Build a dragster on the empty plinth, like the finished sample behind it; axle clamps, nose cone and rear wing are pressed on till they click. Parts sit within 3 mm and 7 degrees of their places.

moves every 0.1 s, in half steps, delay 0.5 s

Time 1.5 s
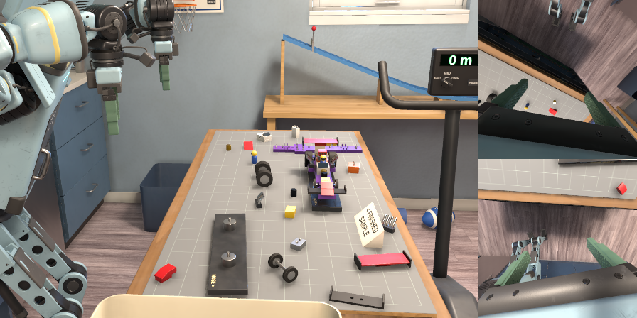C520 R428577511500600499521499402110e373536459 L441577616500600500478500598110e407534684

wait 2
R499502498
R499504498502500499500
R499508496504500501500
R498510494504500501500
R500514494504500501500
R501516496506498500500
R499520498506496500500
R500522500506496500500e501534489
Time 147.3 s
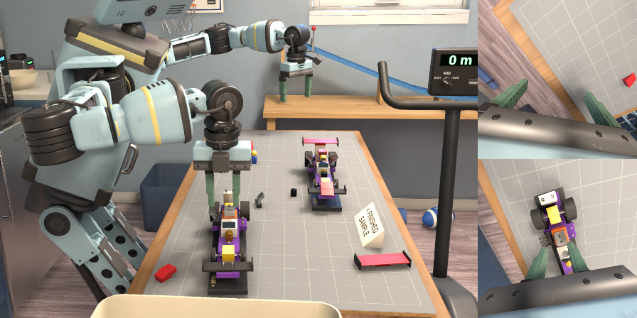C520 R485611480500600501599500489038e409568464 L545603683500600500423500436110e476555718

R452538443498530501500e461502512
R472530466500518500500
R488516484500508500500
hold
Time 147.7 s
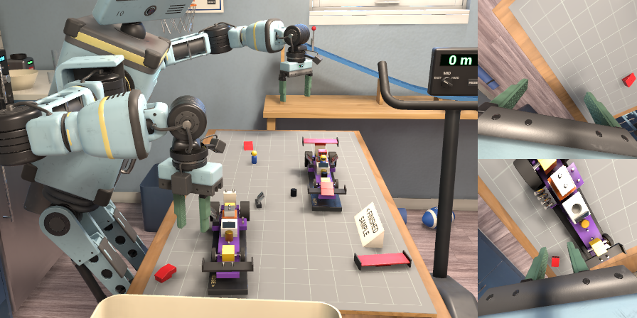C520 R472617463501600502591500458038e395568466 L544603683500600500423500436110e476554718

hold
hold
hold
R502508503500502500500
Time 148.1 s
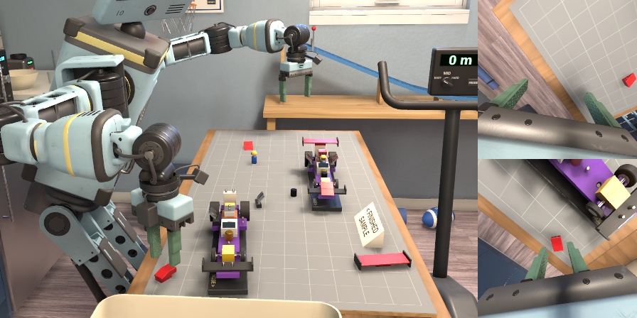C520 R461625451500600501579501438038e387569468 L544603683500600500423500436110e476555718

R503516508500504500500
R502522506500504500500
R501524502
R500522500
R500516500
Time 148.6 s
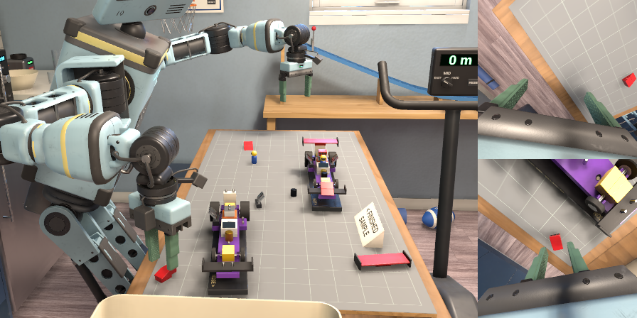C520 R461625450500600501578500438038e387569468 L544603683500600500423500436110e476554718

R500508500
R500504500
hold
R500500500500500500462
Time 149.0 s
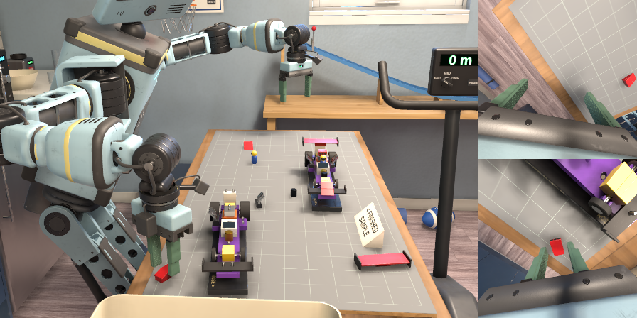C520 R462630451500600501577501436038e387569468 L544603683500600500423500436110e476555718

hold
hold
hold
hold
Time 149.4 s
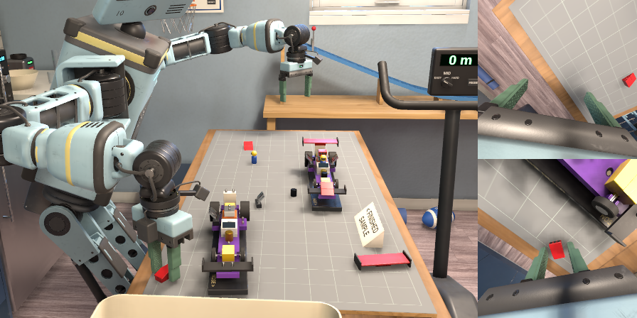C520 R462632451500600501577501436038e387569468 L544603683500600500423500436110e476555718

hold
R501482502500502500500
R502466503500506500500
R507466510500516500500e500504500
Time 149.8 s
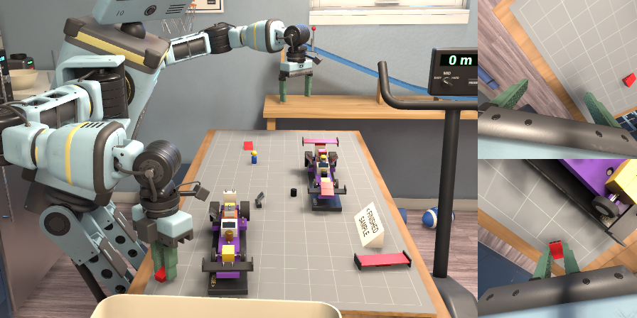C520 R462632451500600501577501436021e387569468 L544603683500600500423500436110e476555718

R512476516500530500500
R522478523500548500500
R527478530500562500500
R528478534500568500500
R528478534500570500500e522504493
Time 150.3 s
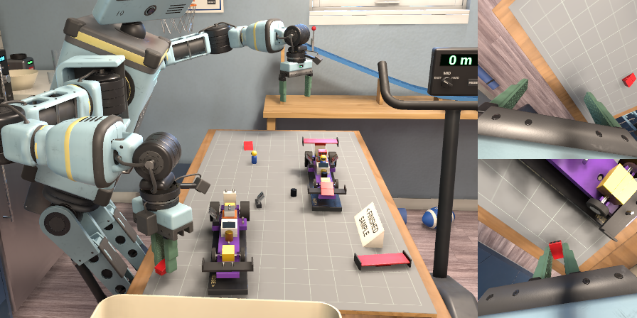C520 R462627452501600501574500433021e387568468 L544603683500600500423500436110e476554718

R528476534500570500500e522506493
R529478536500570500500e530500493
R528478534500572500500e532498493
R528478534502572499500e531498494
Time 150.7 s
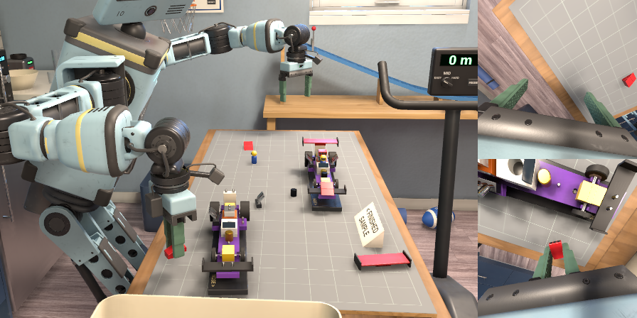C520 R467622457501600501544500410021e390568467 L544603683500600500423500436110e476555718

R529476536502570499500e531498494
R528478534500570500500e534498495
R531480534500572500500e536498495
R531482534500572500500
